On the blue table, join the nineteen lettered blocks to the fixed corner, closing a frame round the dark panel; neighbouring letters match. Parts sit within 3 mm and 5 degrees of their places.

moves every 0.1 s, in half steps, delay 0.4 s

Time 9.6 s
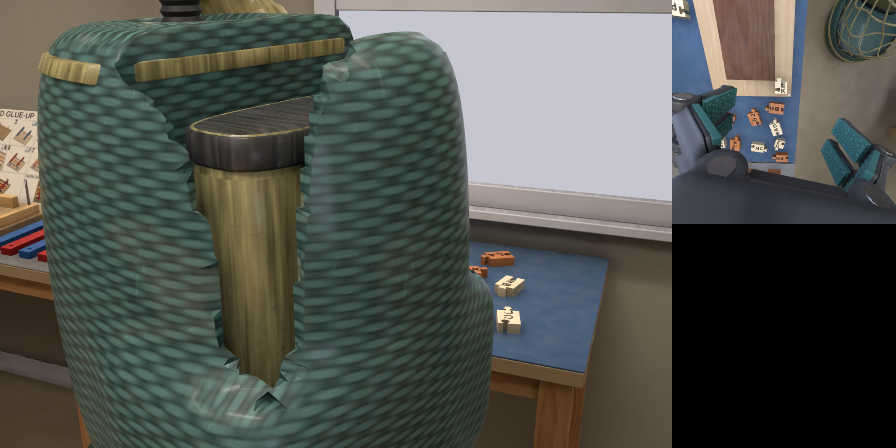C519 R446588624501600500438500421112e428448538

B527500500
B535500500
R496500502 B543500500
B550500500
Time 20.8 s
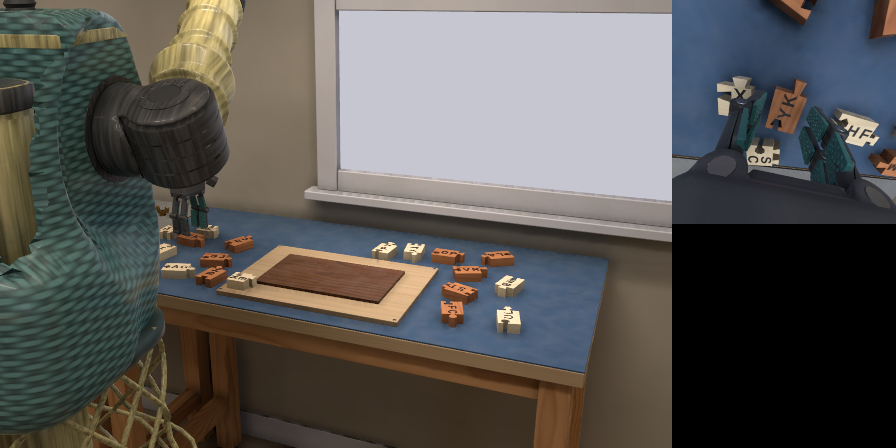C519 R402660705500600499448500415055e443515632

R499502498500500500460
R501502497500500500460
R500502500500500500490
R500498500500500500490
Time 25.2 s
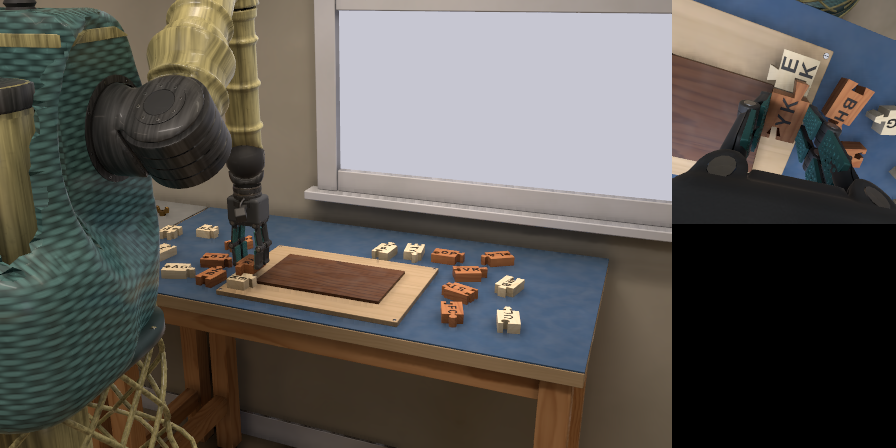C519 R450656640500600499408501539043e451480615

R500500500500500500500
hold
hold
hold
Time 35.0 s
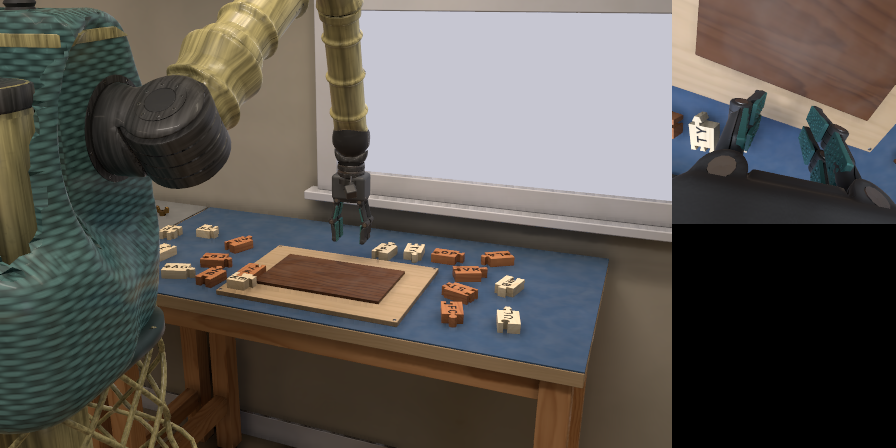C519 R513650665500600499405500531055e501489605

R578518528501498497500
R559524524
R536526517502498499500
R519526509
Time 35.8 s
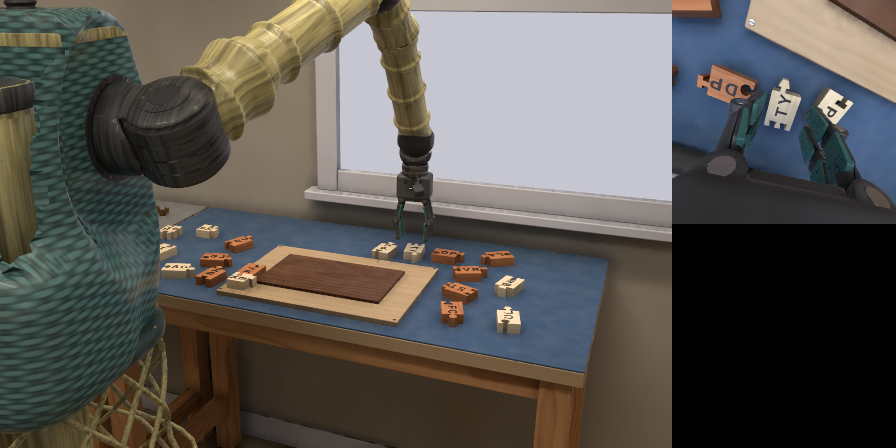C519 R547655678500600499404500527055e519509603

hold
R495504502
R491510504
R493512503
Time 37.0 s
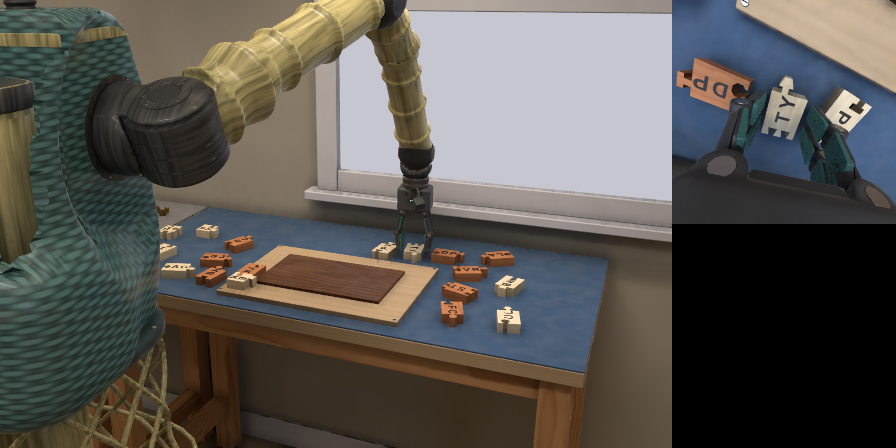C519 R547663679500600499404500527055e519514606

R498500501500500500460
R498500501500500500490
R500498500502500499490
R500484500502500499490
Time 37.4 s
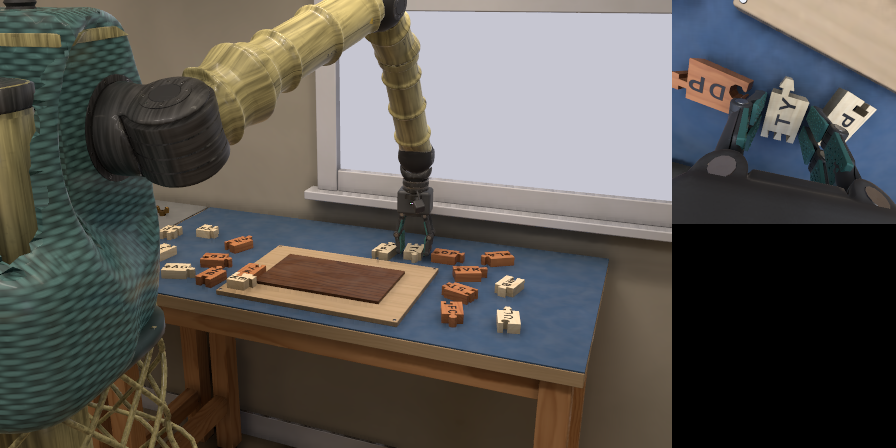C519 R547664679500600499404501527043e519514606

R497468499
R485454496
R471448493
R446456487498502501500
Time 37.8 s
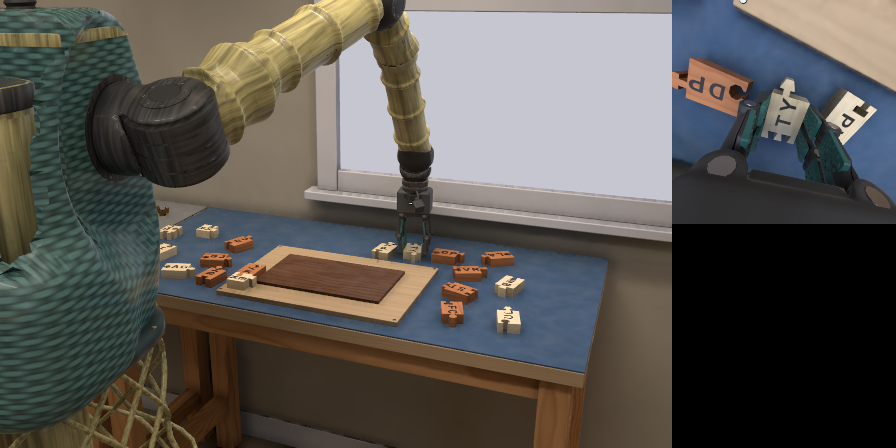C519 R547663679501600500404501527043e519513606

R424468482
R406480476498504501500
R394488473
R390494470500504500500
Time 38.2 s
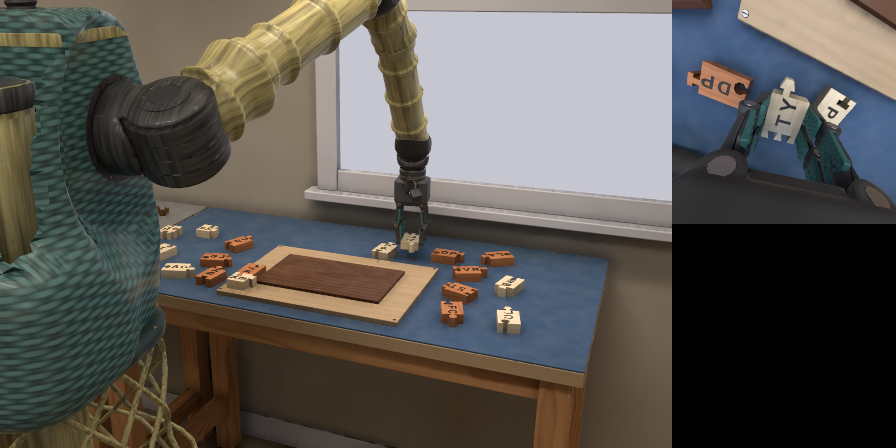C519 R543654678501600500404501528043e515503604

R388498469500506500500
R388500471498506501500
R388498471499504503500
R390498470499504503500
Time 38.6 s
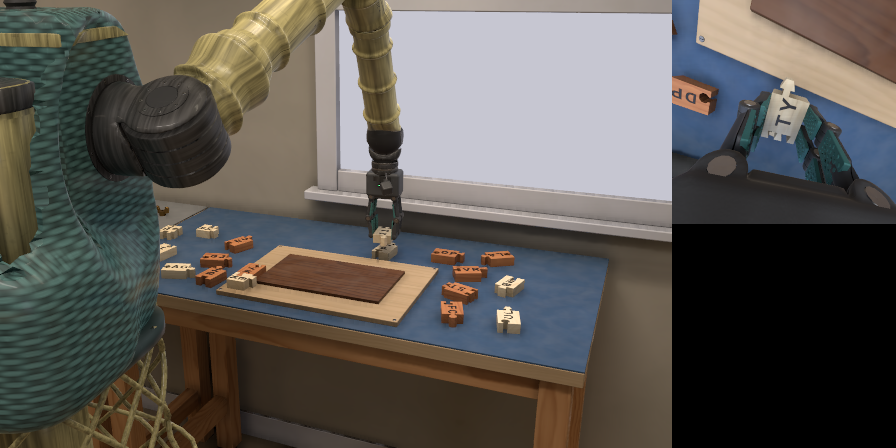C519 R522651672501600500405501530043e502492607

R391498472498504501500
R389498473498504501500
R388500471500504500500
R395500471501504502500
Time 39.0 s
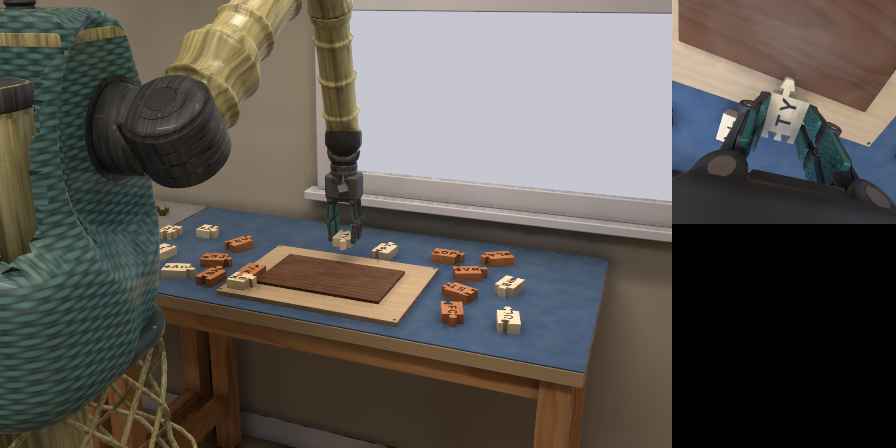C519 R498651665501600500406501534043e486486610

R402502472499504503500
R418506478498504501500
R436510485
R457512491
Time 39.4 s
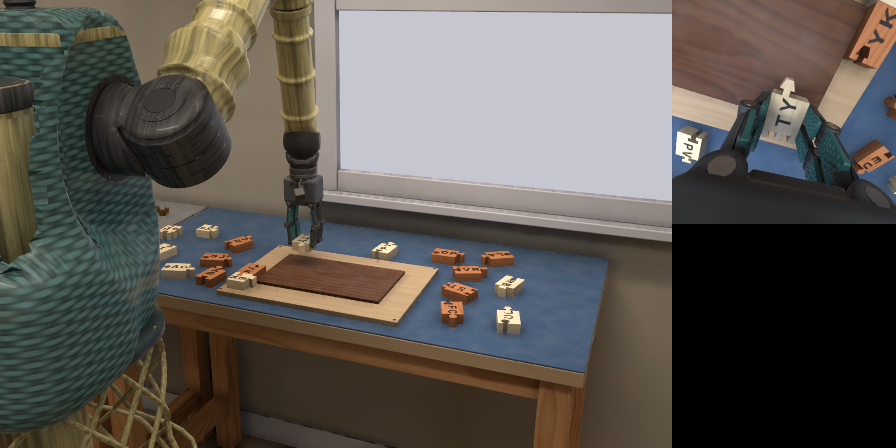C519 R474651659501600500407501537043e467481613

R475512494
R489508496
R497506499501502502500
hold
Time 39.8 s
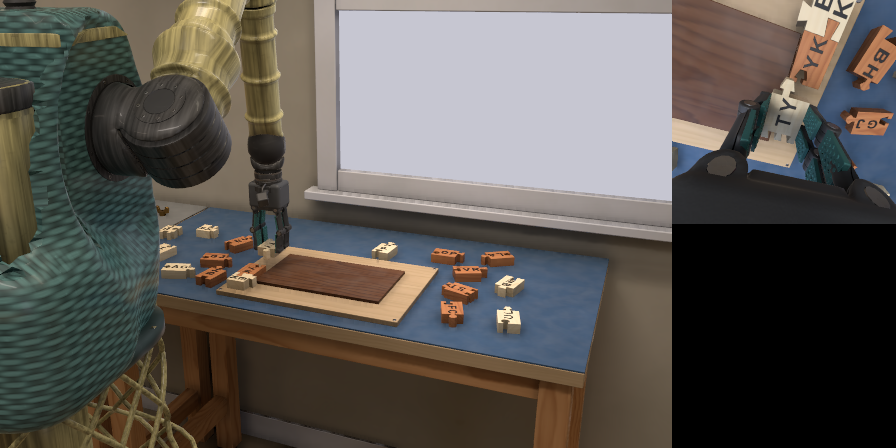C519 R458652655501600499408501539043e456481615

R500500500500500500500
hold
hold
hold
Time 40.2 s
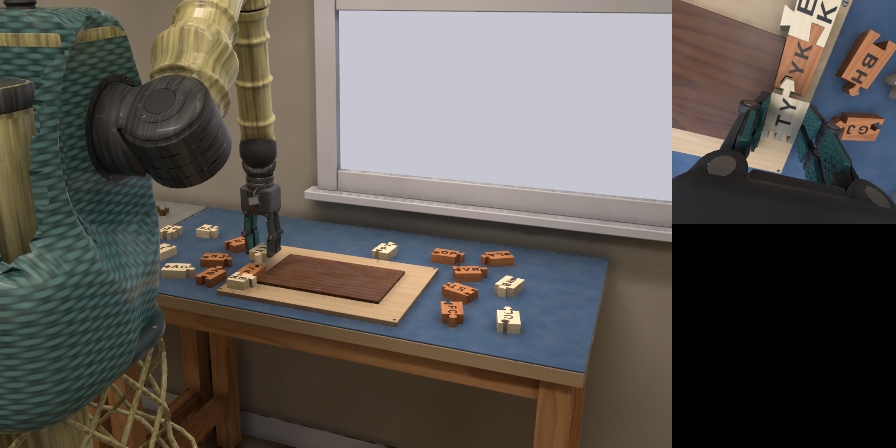C519 R456654654500600499408500540043e456482615

hold
hold
R500502500
R500506500
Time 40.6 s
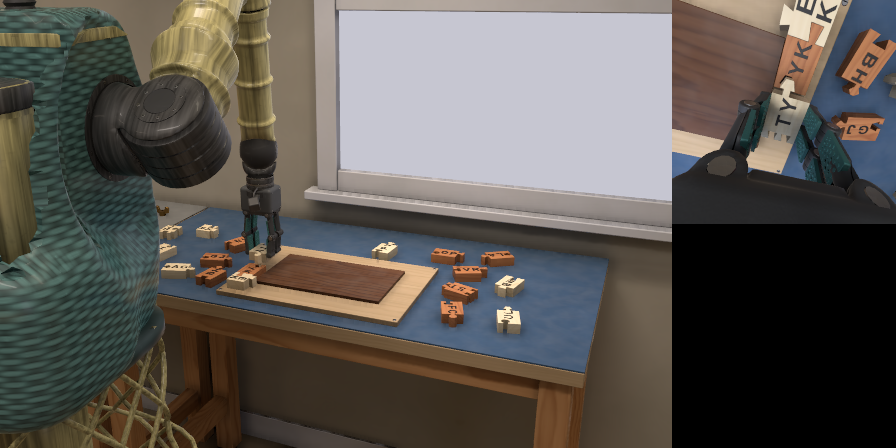C519 R456654654500600499408500539043e456482615

R500508500
R502508499
R499506498
R497504499
R498502501
R500502500
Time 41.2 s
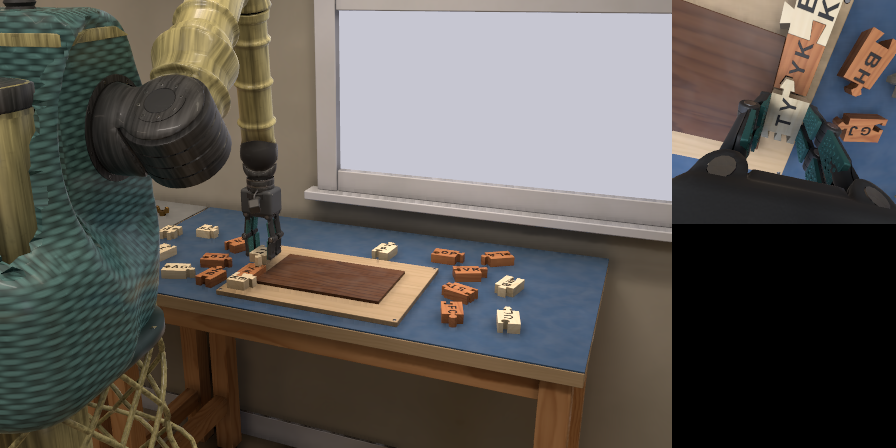C519 R456656654500600499408500539043e456483616

R500504500
R500508500
R500510500
R500512500
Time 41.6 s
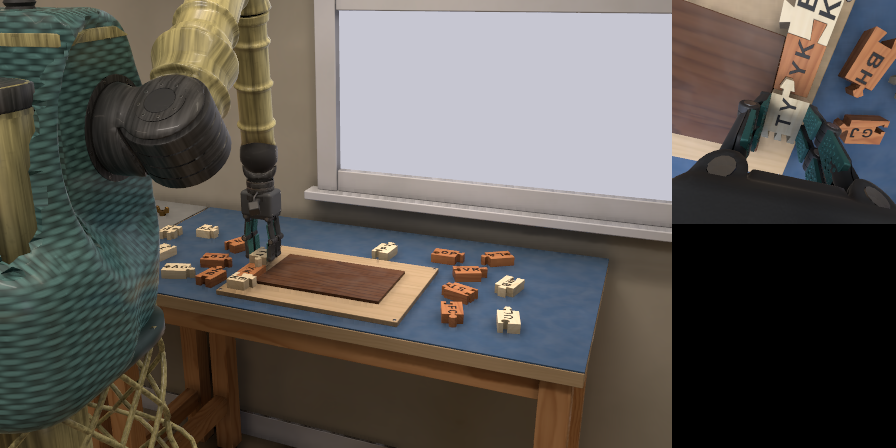C519 R456656654500600499408500539043e456484617

R500512500
R499510498
R499510498
R500508500
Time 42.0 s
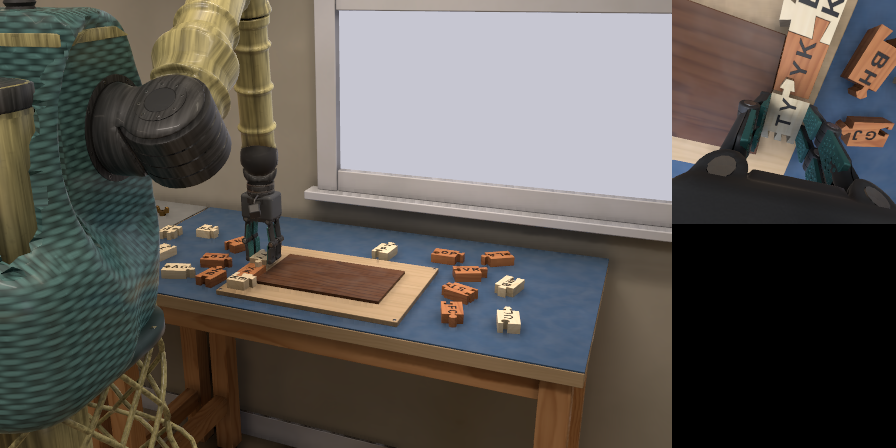C519 R456659654500600499408500539043e456486618

R498504501
hold
hold
hold
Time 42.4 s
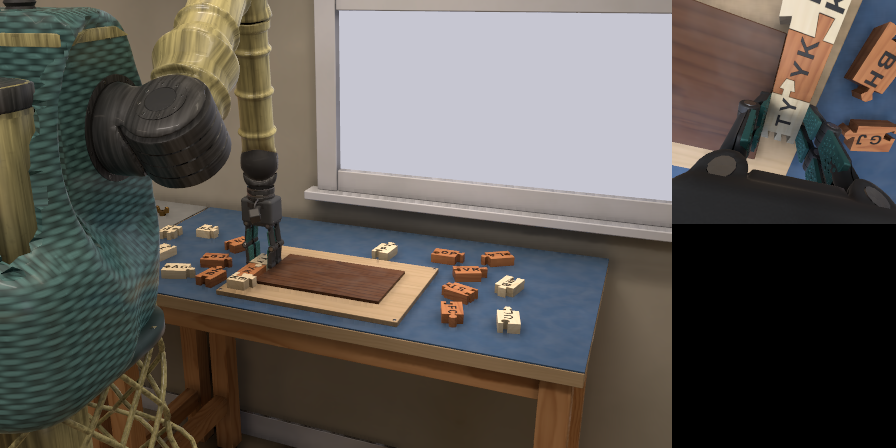C519 R456661654500600499408500539043e456488619

R500500500500500500512
hold
hold
hold
R500498500
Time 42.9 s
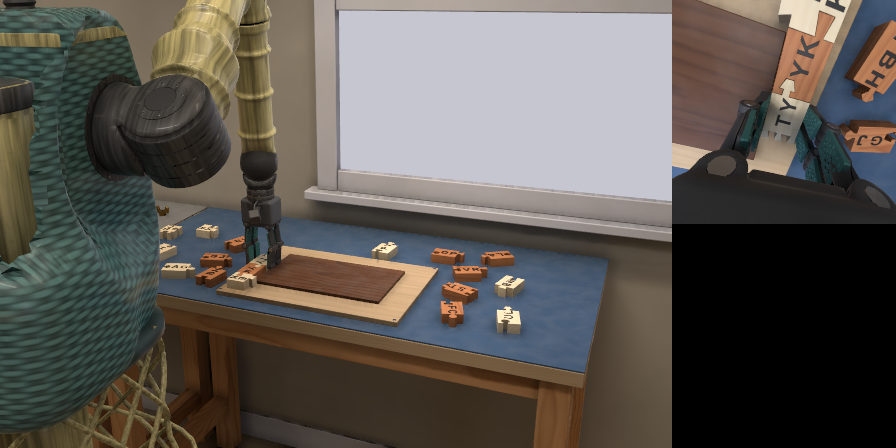C519 R456661654500600499408500539043e455488619

R500486500
R502470499
R511460495500506500500
R524460489500514500500
R551466482500526500500e536470473
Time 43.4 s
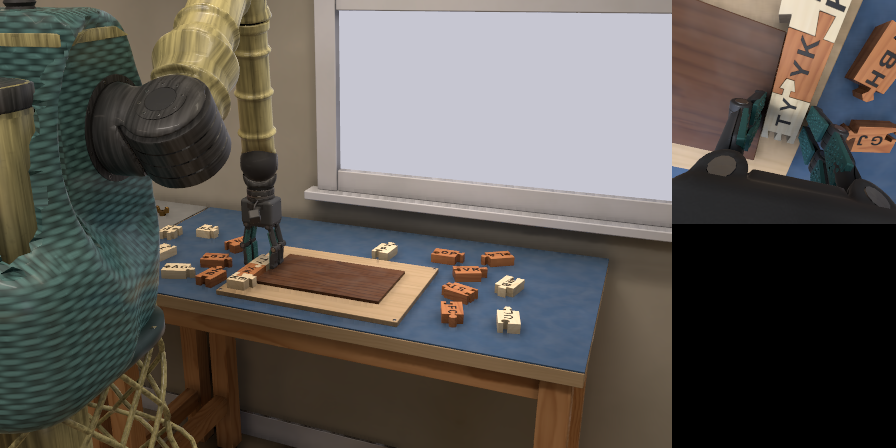C519 R456661654500600499408500539055e455487619

R575476473500538500500
R598484465500548500500
R611492459498554501500
R617496458498556501500
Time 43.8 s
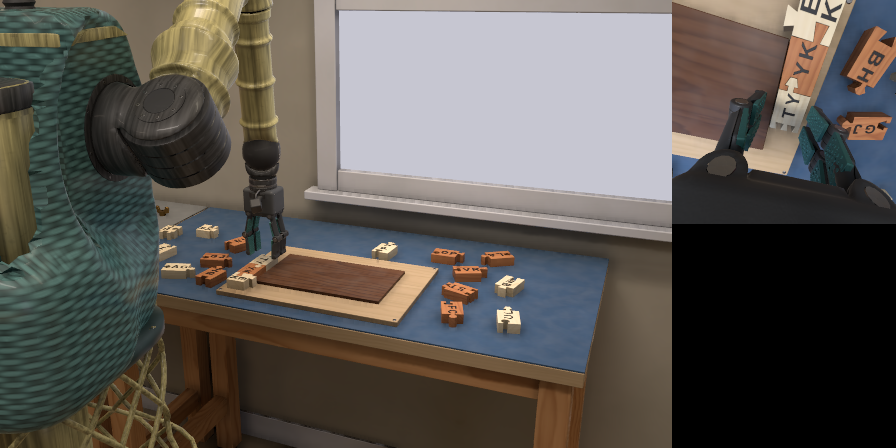C519 R460653653500600499411500546055e459480613

R617500458499558498500
R615500459499558498500
R617500458499558498500
R617500458499558498500
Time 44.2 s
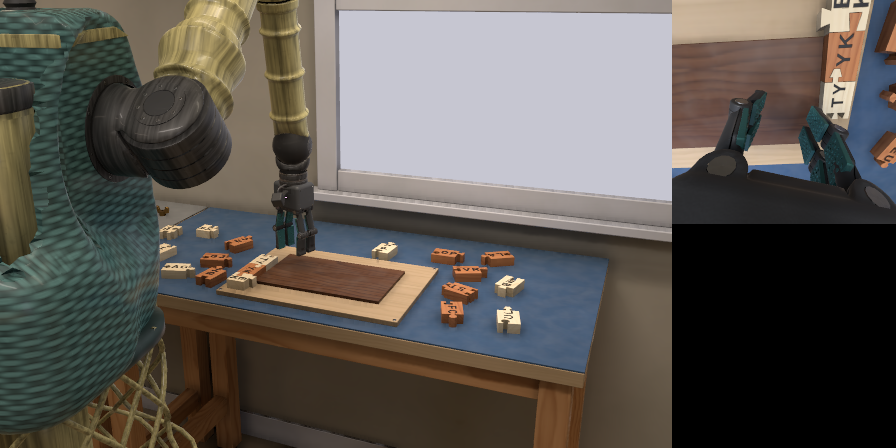C519 R482650645499600499434500575055e475477608

R617500458499558498500
R615500457499558498500
R615500457499558498500
R617500458499558498500
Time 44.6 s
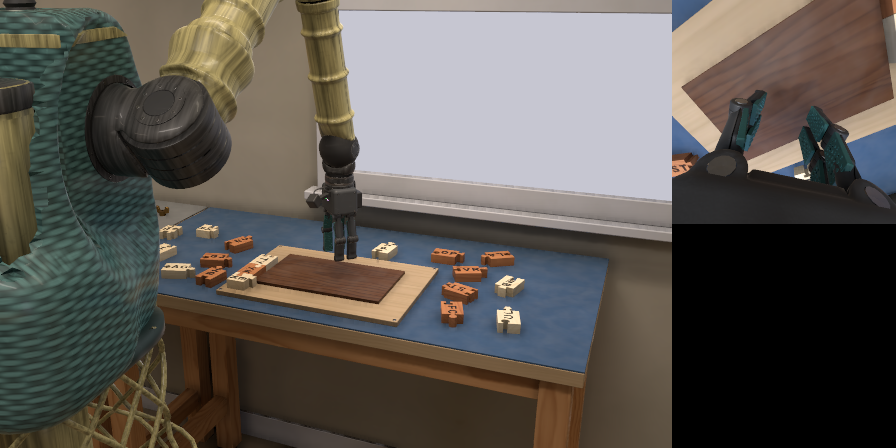C519 R507649636500600499473501596055e489478603

R615502459500558500500
R612506461499556498500
R605510461499552498500e550524484
R588516467501544497500e547528488
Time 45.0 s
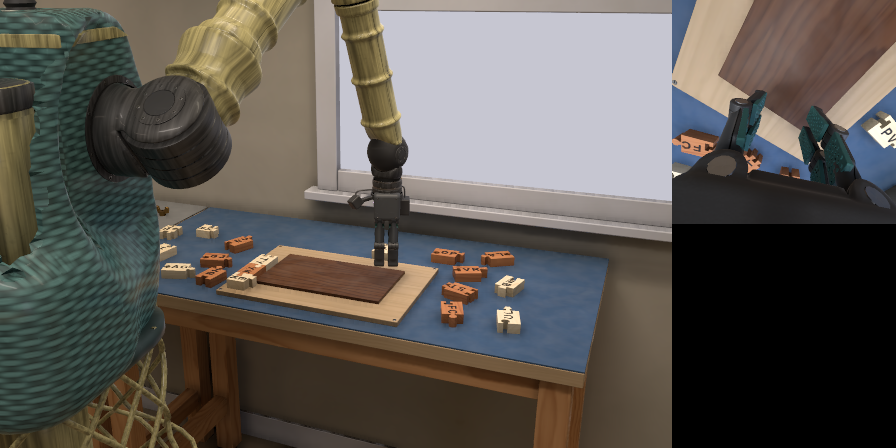C519 R533649627499600499517501599055e502480597

R569524473501534497500e538534496
R547530483499524498500e528536503
R527530492499514498500e520530506
R511522495
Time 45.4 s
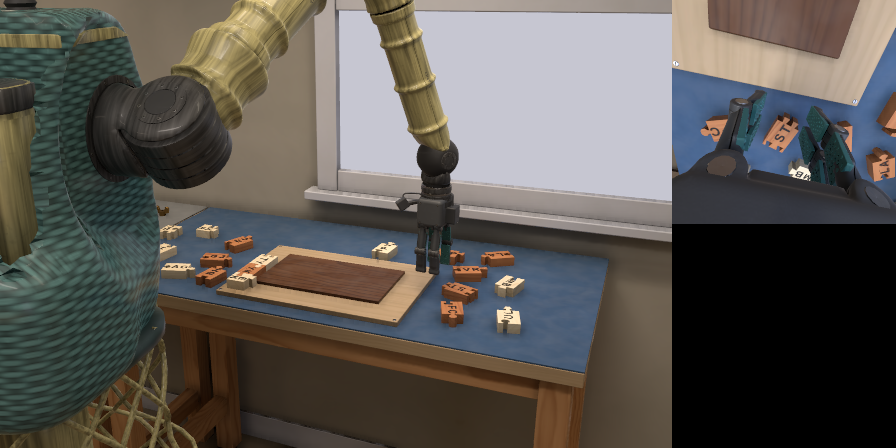C519 R557651619499600499555501584055e513486594

R502510499
R497504499
hold
hold
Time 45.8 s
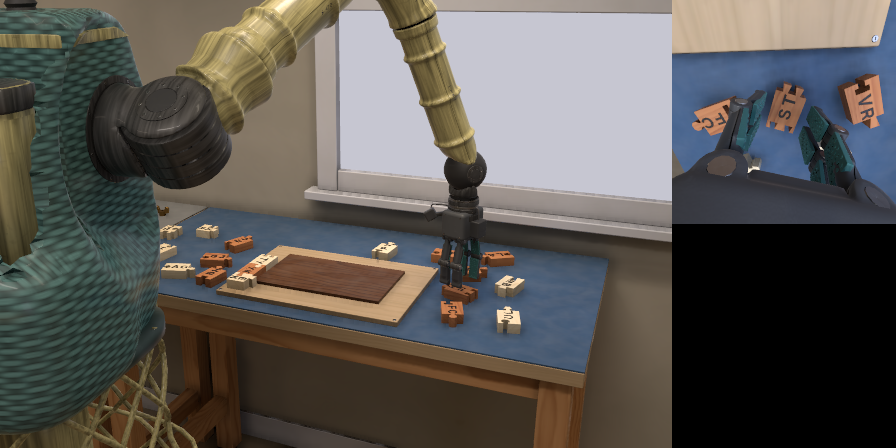C519 R566658616500600499567501574055e518492595

R498506501
R498514501502500499500
R500520500
R499522498
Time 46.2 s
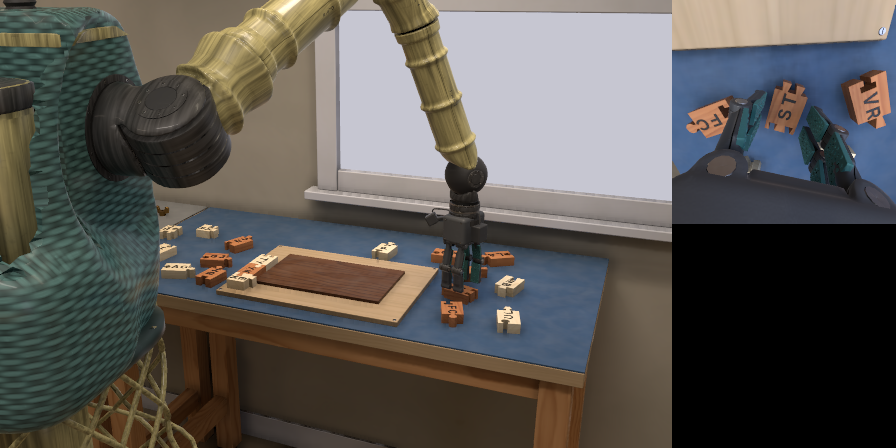C519 R566659616500600499567501574055e518493595

R497518499
R498508501500500500460
R498500501500500500460
R500498500500500500460
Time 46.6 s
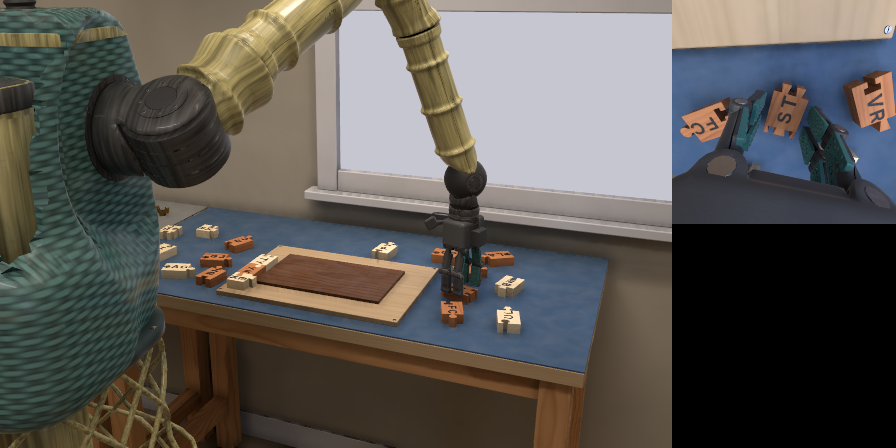C519 R566662616500600500567500574055e521496595

R500500500500500500490
R500498500500500500490
R498482501500500500490
R496466502500498500500
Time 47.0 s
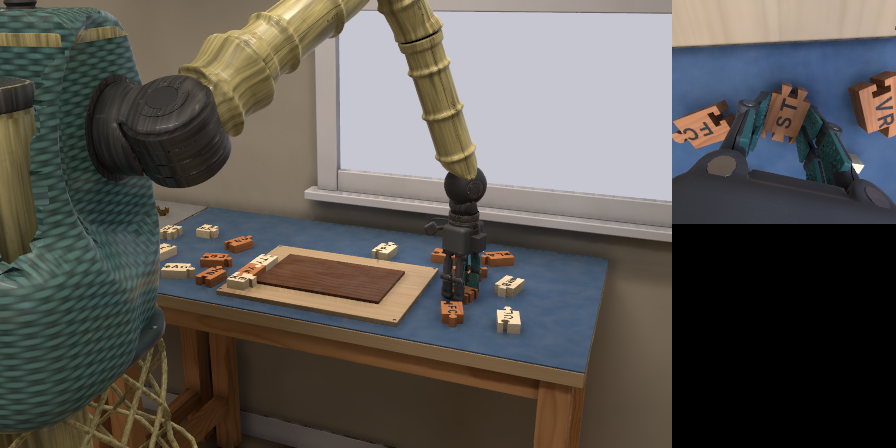C519 R566664616500600500567500574043e521497595

R485452507500494500500
R471448513500486500500
R448456526500474500500
R425468538500462500500
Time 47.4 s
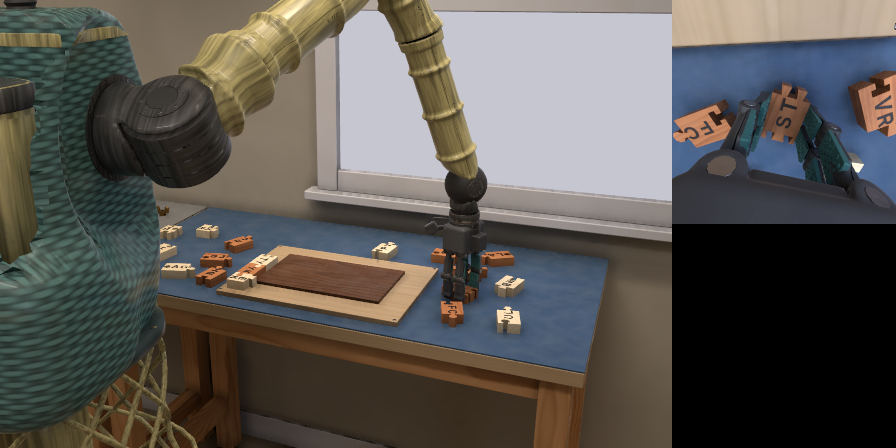C519 R566662616500600500567500574043e520494594

R406482549499450498500
R393490555498444501500
R388494557498442501500
R388496557500442500500
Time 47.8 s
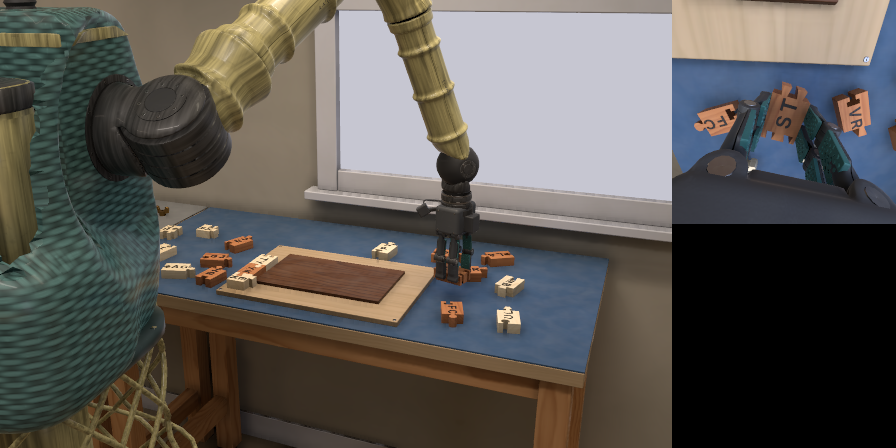C519 R558652620500600500556500583043e512485594

R388498557501442502500
R389498556501442502500
R389498556501442502500
R388498557500442500500
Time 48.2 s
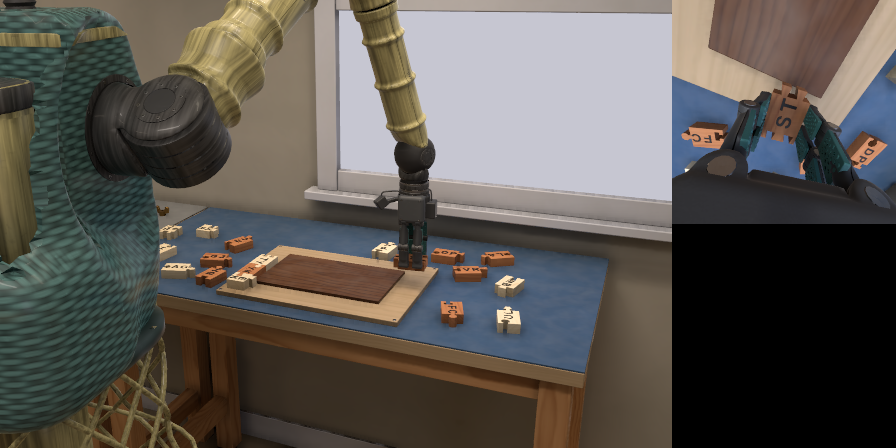C519 R535650631501600499517501599043e498481601

R388498557500442500500
R389498556501442502500
R389498556501442502500
R391500555501444502500
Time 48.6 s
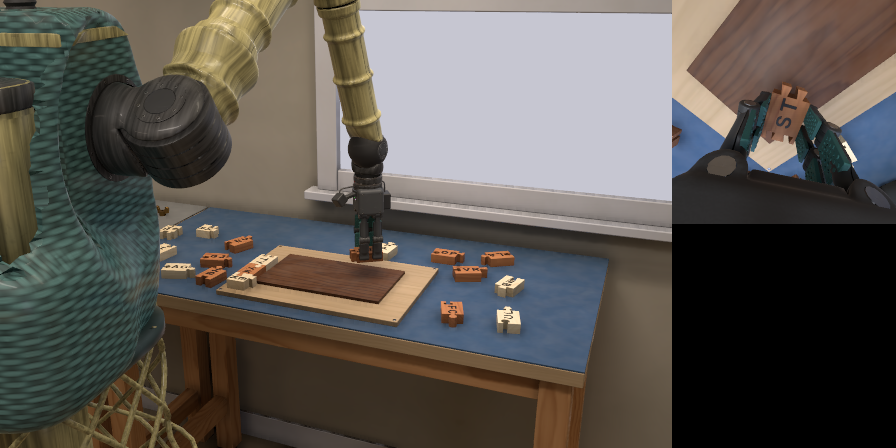C519 R511650643500600500473501596043e484480607

R393502555500446500500
R400504551500448500500
R416506542501456502500
R435510531501466502500
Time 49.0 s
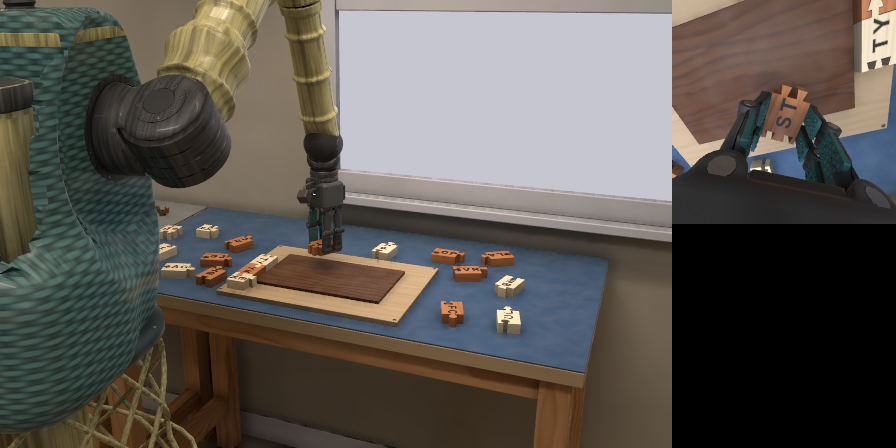C519 R486650656500600500434501575043e471481612

R460512522501478502500
R477512512500488500500
R489510505
R496506502
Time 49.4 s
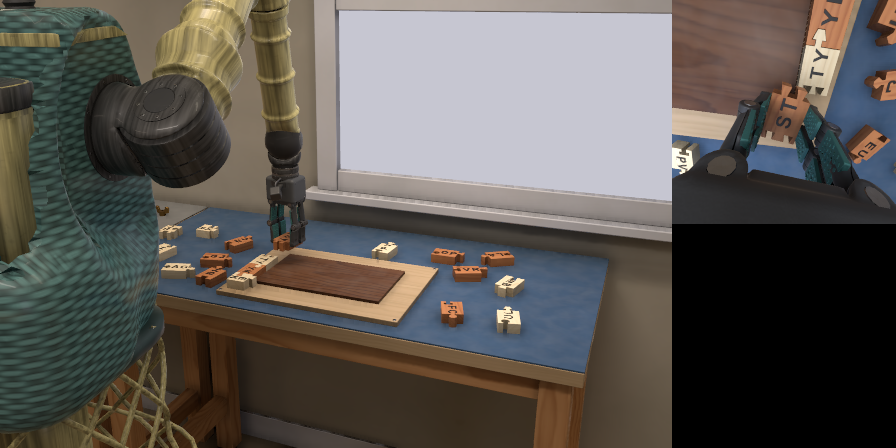C519 R466651665501600499412501547043e461484616

R500502500501500502500
hold
hold
hold
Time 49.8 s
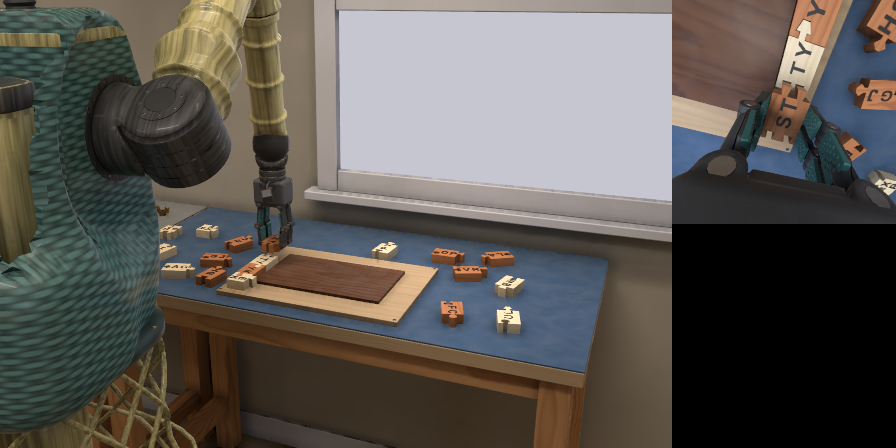C519 R462654668501600499408501539043e459487618

hold
hold
hold
R500502500
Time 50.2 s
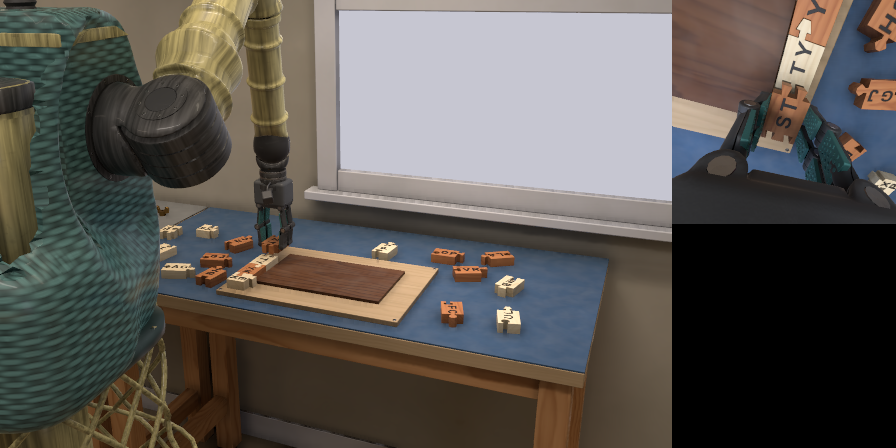C519 R462654668500600499408500539043e460487618

R498506501
R498510501500498500500
R500510500
R500506500
R497504499
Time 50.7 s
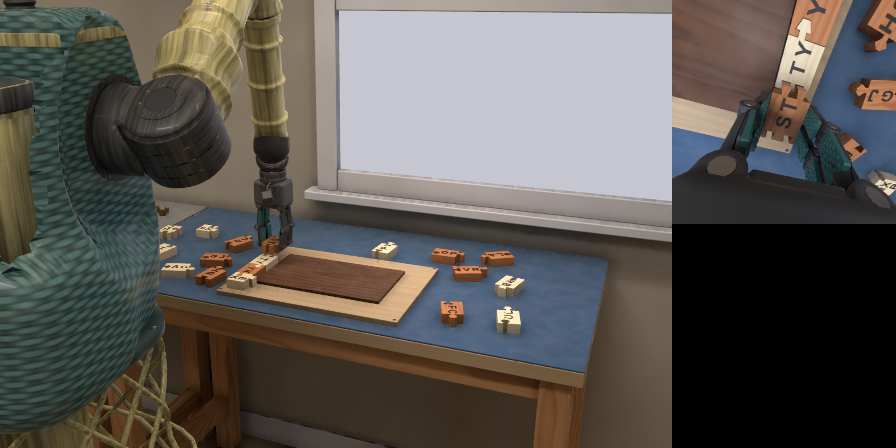C519 R462655668500600499408500539043e460487618

hold
R499504498
R502504499
R502508499
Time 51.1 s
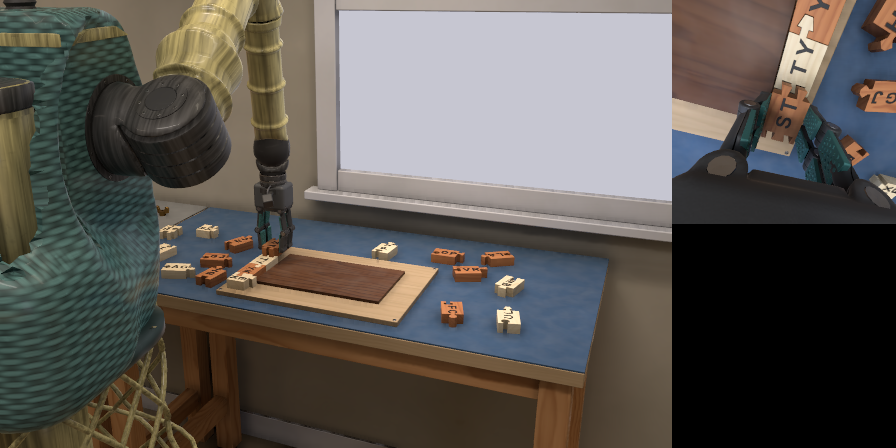C519 R462656668500600499408500539043e460489619

R500510500
R500512500
R500510500
R500510500
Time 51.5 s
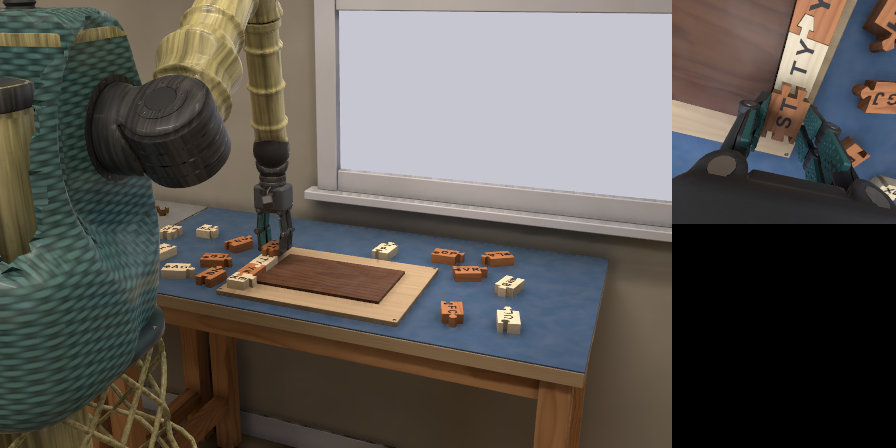C519 R462658668500600499408500539043e461489619

R500510500
R500508500
R500504500
hold
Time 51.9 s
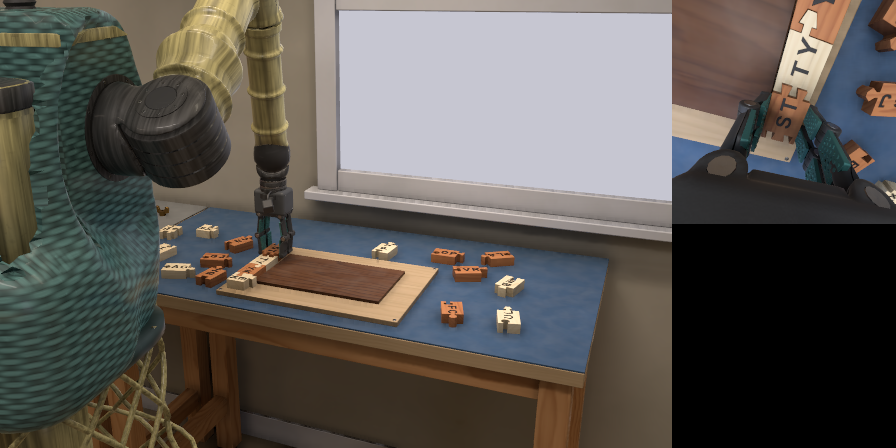C519 R462660668500600499408500539043e461492621

hold
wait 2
R500500500500500500512
hold
hold
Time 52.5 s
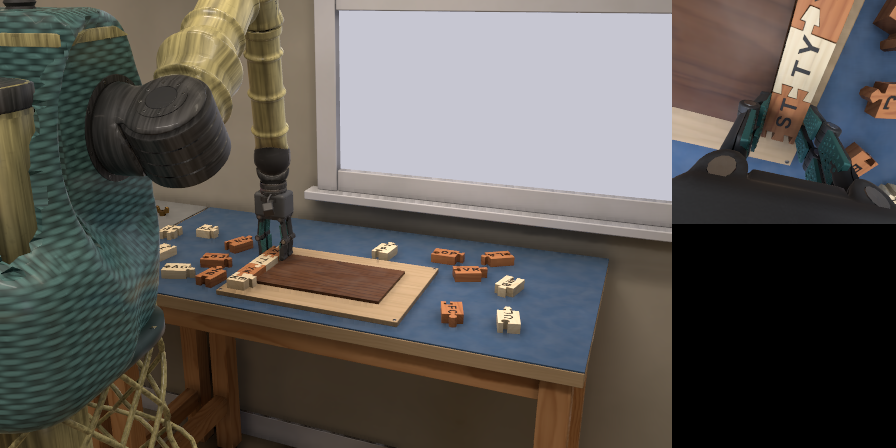C519 R462661668500600499408500539043e461492621

hold
R497496499
R497482499
R496466502
R488458508e494472483
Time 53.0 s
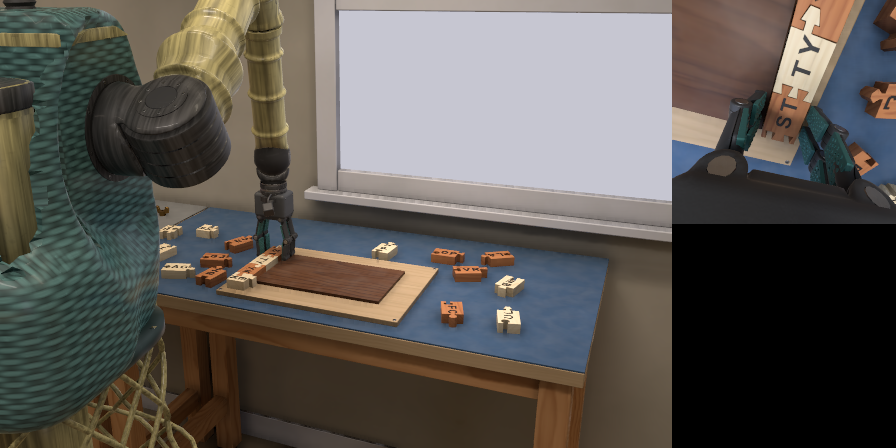C519 R462661668500600499408500539055e461493621

R475460518e485476487
R456470533e468488497
R435478547e452500506
R419488558500498500500e442512513
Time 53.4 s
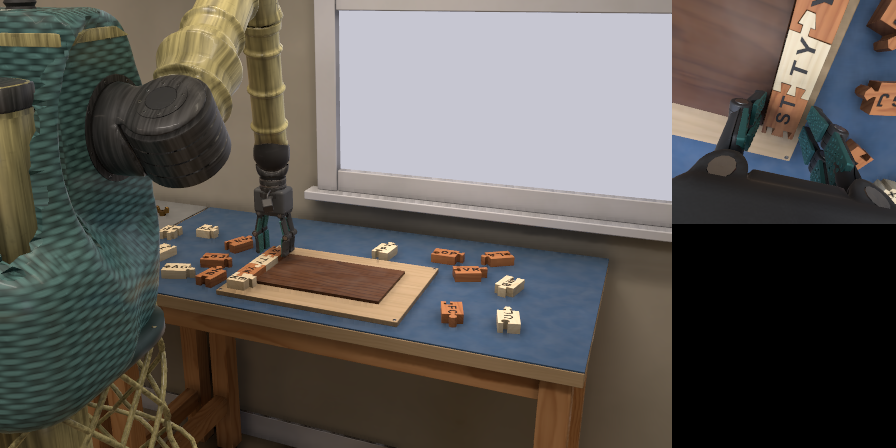C519 R461657668500600500408500539055e460488619

R412492563e439520516
R410496564500498500500e438528517
R409498565500498500500e446532517
R409500565500498500500e471536519
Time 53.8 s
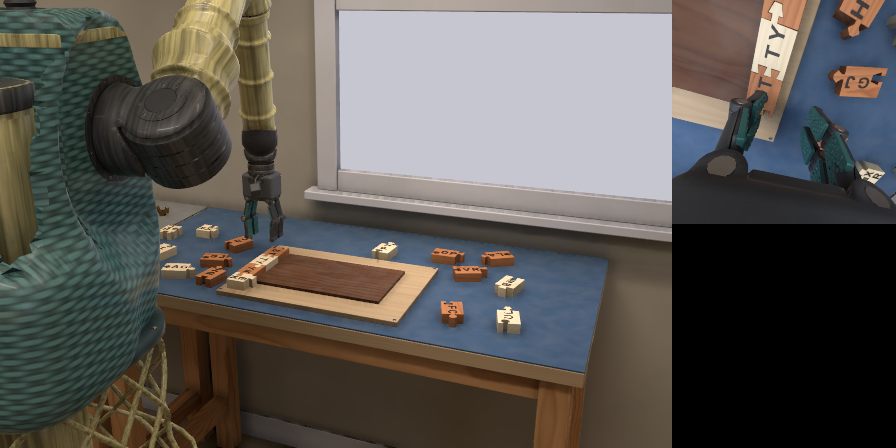C519 R450651676500600499408500538055e450487619

R409500565e495542522
R411502566503498501500e506548524
R413500565e511554526
R411500566500498500500e512562527
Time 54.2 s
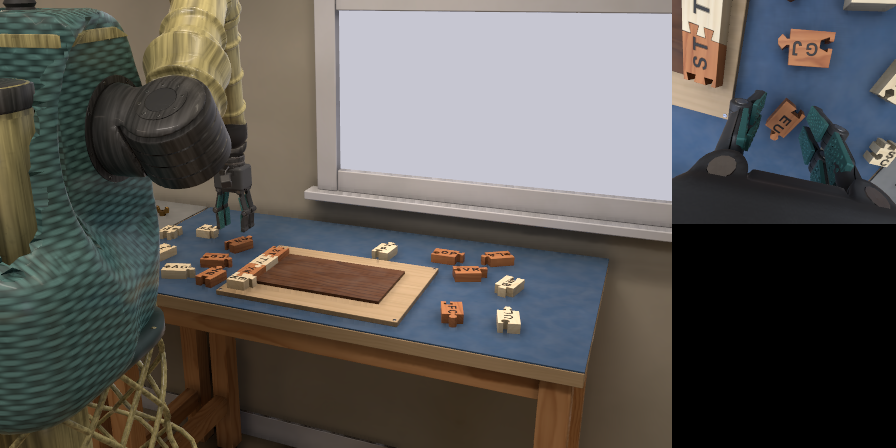C519 R430650690500600499407501537055e440494623

R410502564500498500500e509572529
R414508563503498501500e508578527
R422512557503498501500e501582526
R437520546e492578521
